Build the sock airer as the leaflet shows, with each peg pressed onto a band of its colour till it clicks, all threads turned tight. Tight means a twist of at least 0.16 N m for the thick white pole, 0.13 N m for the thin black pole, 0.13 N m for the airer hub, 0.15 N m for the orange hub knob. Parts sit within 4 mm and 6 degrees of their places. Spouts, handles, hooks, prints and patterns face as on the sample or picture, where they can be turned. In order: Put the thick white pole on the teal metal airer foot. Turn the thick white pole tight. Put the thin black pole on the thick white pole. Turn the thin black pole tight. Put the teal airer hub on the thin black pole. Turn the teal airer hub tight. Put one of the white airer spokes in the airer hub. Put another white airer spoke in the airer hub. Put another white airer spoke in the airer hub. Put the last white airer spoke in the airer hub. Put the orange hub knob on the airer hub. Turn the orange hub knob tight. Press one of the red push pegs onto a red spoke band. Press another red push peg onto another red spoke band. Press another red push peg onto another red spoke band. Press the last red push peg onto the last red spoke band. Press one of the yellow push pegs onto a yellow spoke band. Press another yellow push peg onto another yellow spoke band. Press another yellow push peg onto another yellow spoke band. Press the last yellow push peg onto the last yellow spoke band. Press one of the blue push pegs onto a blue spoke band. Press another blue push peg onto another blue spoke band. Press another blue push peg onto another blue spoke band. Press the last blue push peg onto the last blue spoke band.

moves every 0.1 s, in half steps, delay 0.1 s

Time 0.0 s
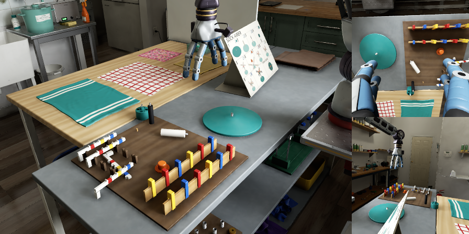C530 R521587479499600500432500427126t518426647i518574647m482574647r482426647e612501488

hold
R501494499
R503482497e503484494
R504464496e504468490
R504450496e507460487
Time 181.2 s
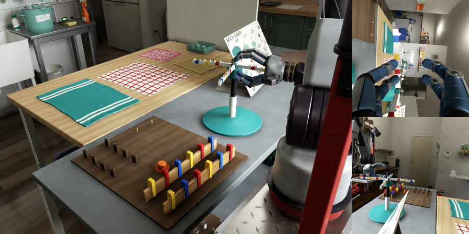C530 R551590496411500546495401490048t519468647i518532647m482532647r482468647e597499445

R428416532533508462500
R415438548531516455500
R402464555526522449500
R397488552517526446500
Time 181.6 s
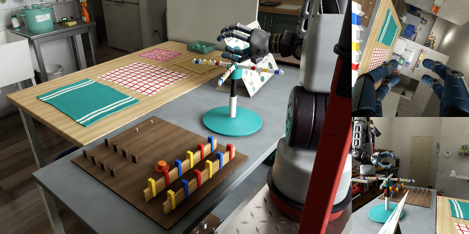C530 R535572504417515553463413468049t519468647i518532647m482532647r482468647e575481421

R394520535504526448500
R398548511492526449500
R411570482480520452500
R422582459475514458500
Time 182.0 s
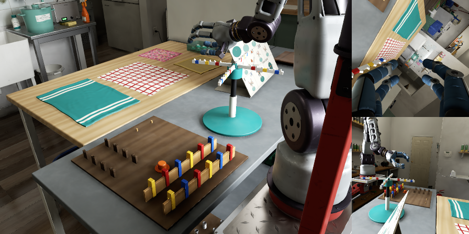C530 R516577511435538566433431473049t519468647i518533647m482532647r482468647e565478413

R438586443470508462500
R445586433469504466500
R455582426469500469500
R459582422468498470500
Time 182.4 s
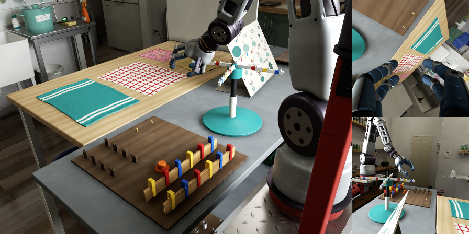C530 R503595500454566559414449491049t519468647i518533647m482532647r482468647e555478411

R465578419468498470500
R468576417469496472500
R470578411468494473500
R472578409468492473500
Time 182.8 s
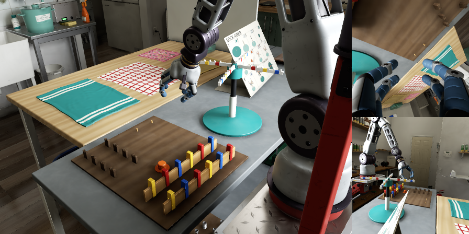C530 R496612483470586541405467499049t519468647i518533647m482532647r482468647e546481413

R472578409468492473500
R472576412468492473500
R470578419469492475500
R470580428470492476500
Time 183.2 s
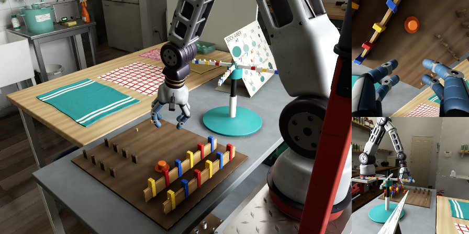C530 R490628464487597519401487499049t519468647i518533647m482532647r482468647e533486417

R469574449476494482500
R473558470482496487500
R484534487
hold
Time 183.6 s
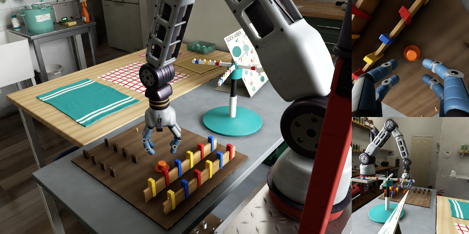C530 R485643452500600501400500496049t519468647i518533647m482532647r482468647e517497424

R500500500500500500500
hold
hold
R500510503t500503500i500498500m500498500r500502500
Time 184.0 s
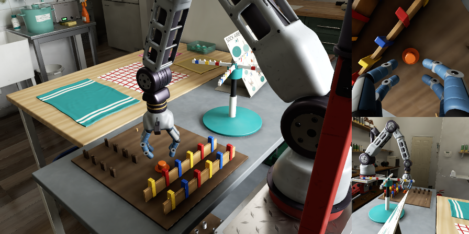C530 R484645452501600500400501495049t519468647i518533647m482532647r482468647e516498424

R499522501t500506500i500494500m500494500r500505500
R500534500501500501500t500509500i500491500m500491500r500509500
R501538499t500510500i500489500m500489500r500511500
R500536500500500503500t500511500i500489500m500489500r500512500
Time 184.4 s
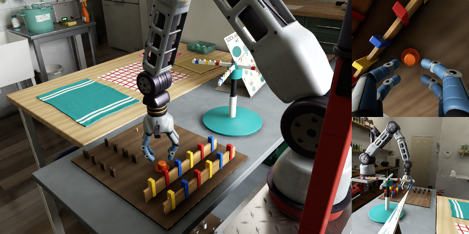C530 R484649452501600500400501495038t519474647i518528647m482528647r482472647e514501426

R500528500t500506500i500488500m500488500r500512500
R500516500t500501500i500499500m500494500r500505500
R500508500500498500500t500503499i500497499r500502500
R500502500t500516494i500479491m500483492r500517492
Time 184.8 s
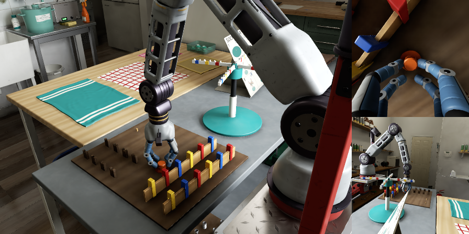C530 R484655452500600500400500496024t519481648i518521648m482515647r482485647e511505429

R500500500500500500500t500528486i500462480m500467480r500533480
Rt500536479i500452468m500460470r500540470
Rt500533481i500453470m500468477r500532477
Ri500453469
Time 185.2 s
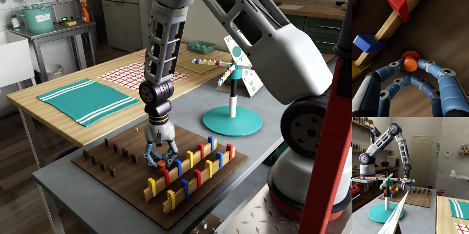C530 R484655452500600500400500495020t519484646i518520647m482505642r482495642e511505429

R500496500
R500482500500502500500t499533481i500452469m500468477
R500460500
R500428500
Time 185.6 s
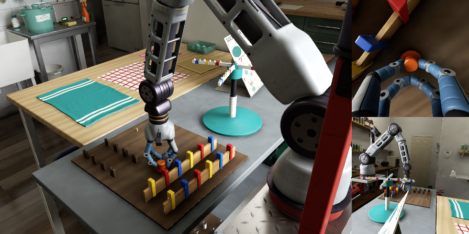C530 R484654452500600500400500496020t519484646i518520647m482505642r482495641e512504428

R500402500
R500384500
R500378500
R500374500
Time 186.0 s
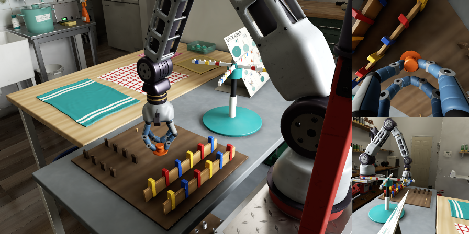C530 R484635452500600500400500496019t518484646i518519647m482505642r482495641e522492420

R500374500
R500374500
R499376499
R497378500
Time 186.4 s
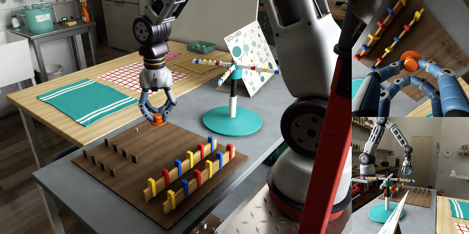C530 R484605452500600500400500496019t518484646i518519647m482505642r482495641e540480404

R499384501
R500404500
R500432500
R500464500t501532482i499453470m500469478
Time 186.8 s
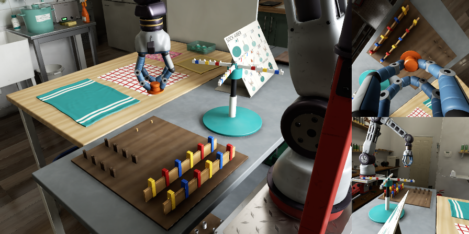C530 R484584452500600500400500496019t518484646i518519647m482505642r482495641e548477399

hold
hold
hold
hold
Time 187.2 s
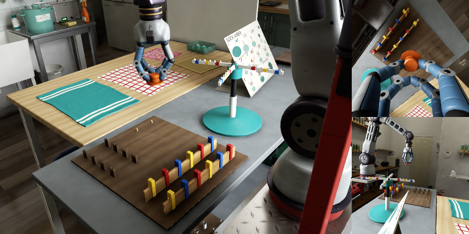C530 R484580452500600500400500496019t519484646i518519647m482505642r482495641e549476397

hold
B500496500
B500488500
B500479500
B500470500
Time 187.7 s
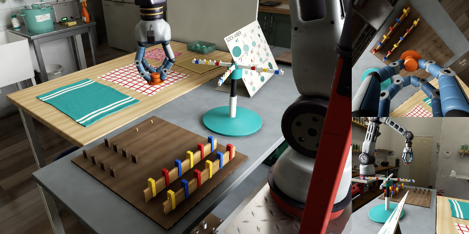C530 R486580454500600500400500496019t519484646i518519647m482505642r482495641e552476401

B500463500
B500455500
B500449500
B500443500
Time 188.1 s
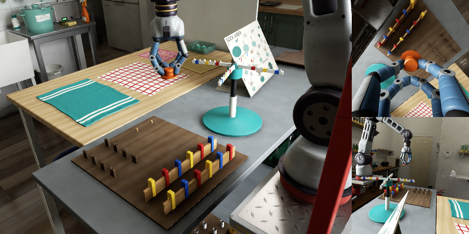C530 R495580464500600500400500496019t519484646i518519647m482505642r482495641e560476410

B500438500
B501433500
B501430500
B500429500
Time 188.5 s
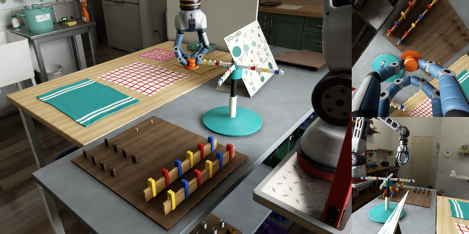C530 R515580486500600500400500496019t519484646i518519647m482505642r482495641e583476434

B500428501
B500427501
B500428500
B500430500
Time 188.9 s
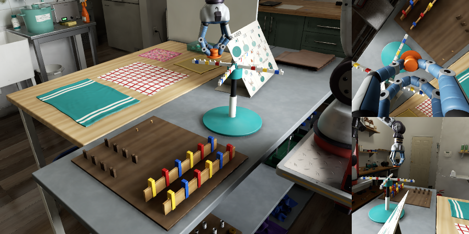C530 R533580506500600500400500496019t519484646i518519647m482505642r482495641e598476451

B500434500
B500438500
B500443500
B500448500
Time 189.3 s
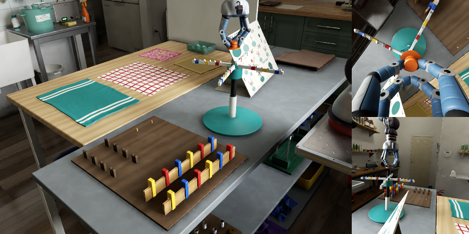C530 R552580527500600500400500496019t519484646i518519647m482505642r482495641e617476472

B500455500
B500463500
B500471500
B500479500
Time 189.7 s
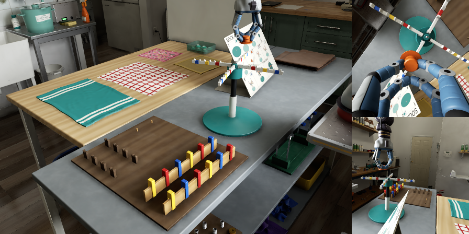C530 R565580541500600500400500496019t519484646i518519647m482505642r482495641e631476487

B500487500
hold
hold
hold
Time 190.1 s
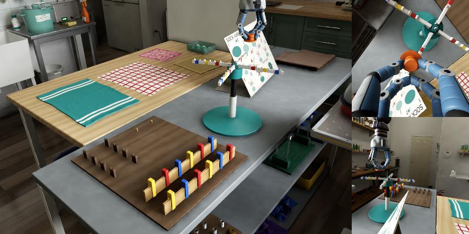C530 R570580546500600500400500496019t519484646i518519647m482505642r482495641e635476491

hold
hold
R499480499500484500500t499532482i500453469
R497458497500464500500
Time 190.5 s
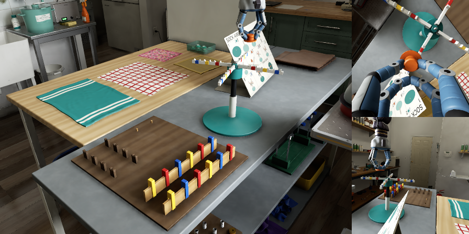C530 R569578545500600500400500492019t519484646i518519647m482505642r482495641e635476491

R493440490500442500500
R487440482500428500500
R477452466500420500500
R470472456499416501500
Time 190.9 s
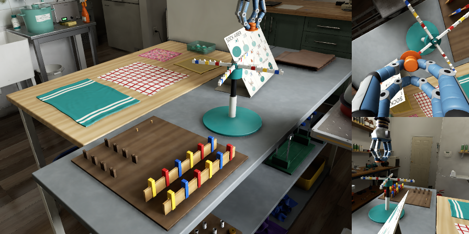C530 R567567543500600500412500453019t518484646i518519647m482505642r482495641e637475488

R466496452499414501500
R468512453500416500500
R468526456500416500500
R469532458499416501500
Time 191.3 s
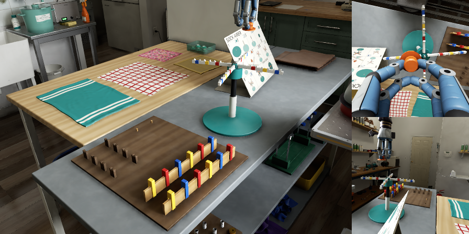C530 R560567533500600500456501410019t518484646i518519647m482505642r482495641e637475486

R470534459499416501500
R472536460500414500500
R472540460500414500500
R472544460499416501500
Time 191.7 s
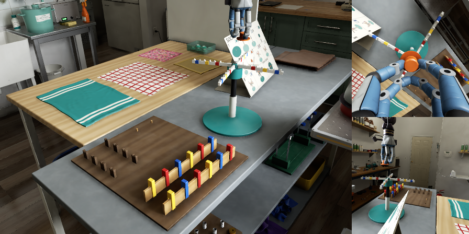C530 R554575524500600500516500401019t518484646i518519647m482505642r482495641e633476486

R470548459499418501500
R470548459499422501500
R475546463500436500500
R482536470500454500500
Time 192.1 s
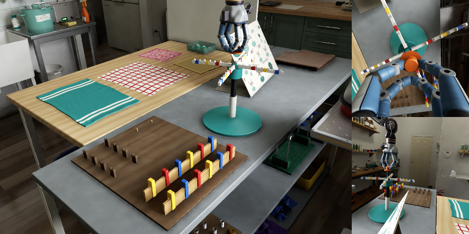C530 R548585516500600500568500426019t518484646i518519647m482505642r482495641e626477486

R489522483499474501500
hold
hold
hold
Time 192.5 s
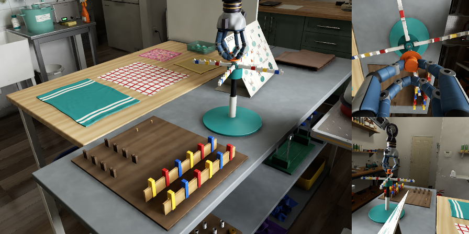C530 R546589513500600499579500438019t518484646i518519647m482505642r482495641e622478486

hold
R507504513i499453468
R514510525501500499500
R517514531
R517514528t501532482i499453468m500468477
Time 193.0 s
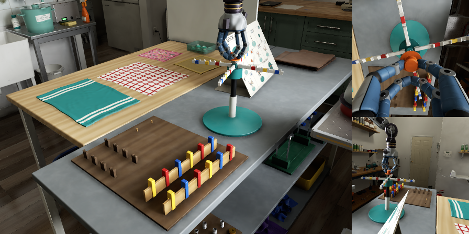C530 R548590516500600500579500438019t518484646i518519646m482505642r482495641e623479487

R511516517i499453468
R504516507i499453468
R499516501i499453468
R500514500i499453468
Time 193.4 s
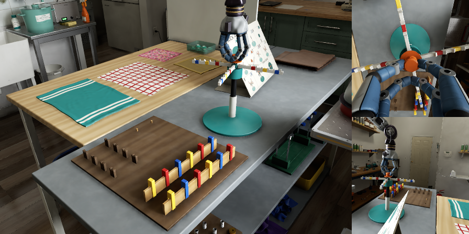C530 R549593519501600500579500438019t519484646i518519646m482505642r482495641e622479488

R500510500i499453468
R500504500i499453468
Ri499452468
Ri499452468
R500500500500504500500i499452468
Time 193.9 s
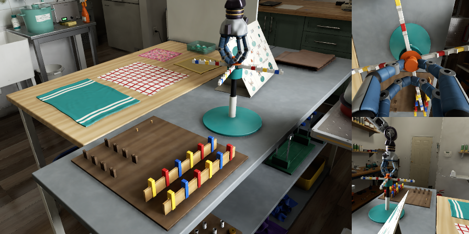C530 R549595519500600500579500438019t519484646i518519646m482505642r482495641e621479489

R497500503501520499500i499452468
R496502507501542499500i499453468
R494502511500574500500i499453468
R494502514500600500500i499452468
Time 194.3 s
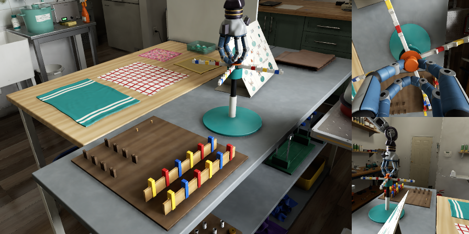C530 R549595520501600500564500423019t519484646i518519646m482505642r482495641e620480489

R496502518501612499500i499452468
R499502518501616499500i499452467
R504502518500616500500i499452468
R508502517501616501500i499452468
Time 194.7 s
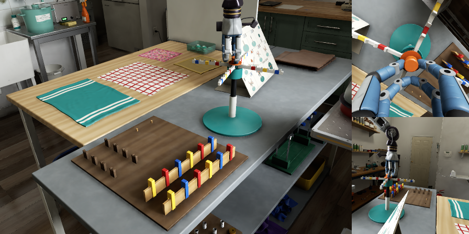C530 R548595523500600500488500401019t519484646i518519646m482505642r482495641e619480491

R510502516501614499500i499452467
R513502513501614499500i499452468
R516502510501616499500i499453468
R518502507500616500500i499452468
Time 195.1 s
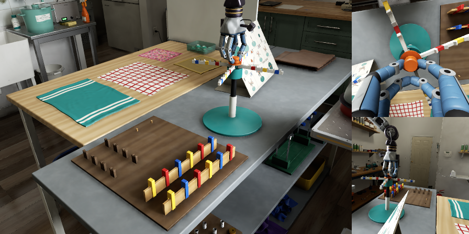C530 R550595526500600500419500442019t519484646i518519646m482505642r482495641e620480491

R518502504500616500500i499452468
R518502499501616499500i499452467r500532477
R517502494501614499500i499452467
R516502493500614500500i499452467
